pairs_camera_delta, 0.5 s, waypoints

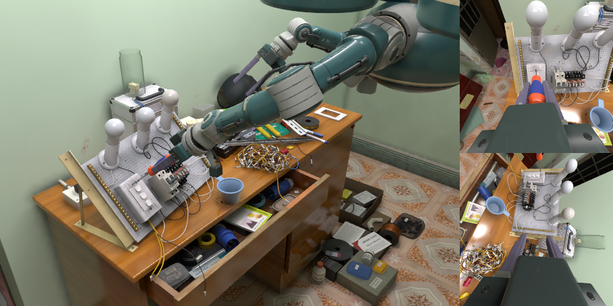R 40 -201 1273, -71 67 23, -69 -72 -2, 42. L -172 31 1056, -64 38 67, 49 -47 73, 25. Camera 909, 0 -86 -51

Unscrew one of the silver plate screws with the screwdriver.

R: position x=+0 y=+0 z=+0 | L: position x=-2 y=+0 z=+3 rotation rx=-21.3 ry=+12.0 rz=+21.4 grip=-25
